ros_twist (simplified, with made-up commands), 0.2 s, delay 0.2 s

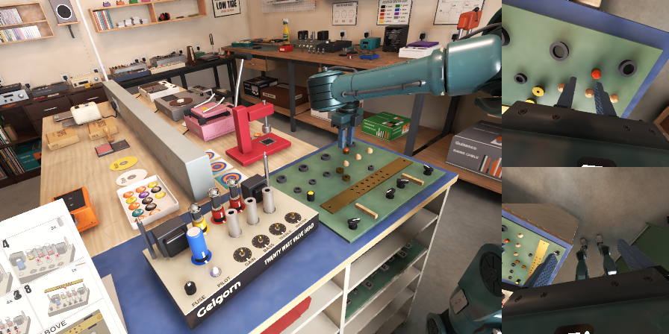R 481 -10 324, 0 0 -100, 0 -100 0, 110. L 458 428 65, -1 0 -100, 73 -69 -1, 33. Base. Camera -475 520 542, 82 24 -52, 21 -97 -12

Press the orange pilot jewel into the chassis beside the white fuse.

right_twist: {linear: {x: 0.000, y: 0.000, z: 0.000}, angular: {x: 0.00, y: 0.00, z: 0.00}}
right_gripper: {position: 0.110}
left_twist: {linear: {x: 0.010, y: -0.001, z: -0.006}, angular: {x: 0.00, y: 0.00, z: 0.00}}
left_gripper: {position: 0.033}
cmd_vel: {linear: {x: 0.000, y: 0.000}, angular: {z: 0.00}}
